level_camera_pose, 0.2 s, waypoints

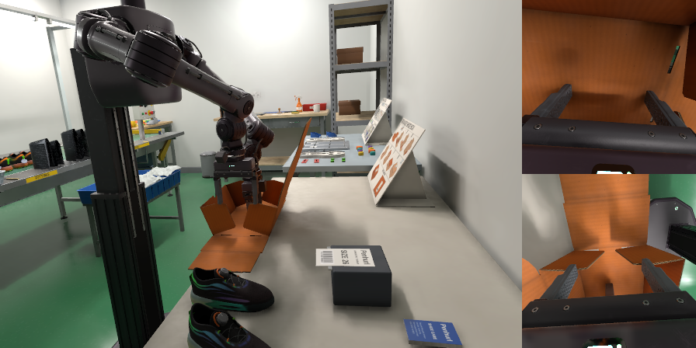R -89 306 965, 0 100 0, -98 0 21, 96. L -46 409 1129, 4 100 -1, 21 0 98, 110. Base. Camera 1224, -2 23 97, 100 7 0
R478576491500600500402500521096 L489602532504600499521500598110 B500500500

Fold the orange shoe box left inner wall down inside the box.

R478579493498600500402498521076 L489605532505600499521500598110 B500500501
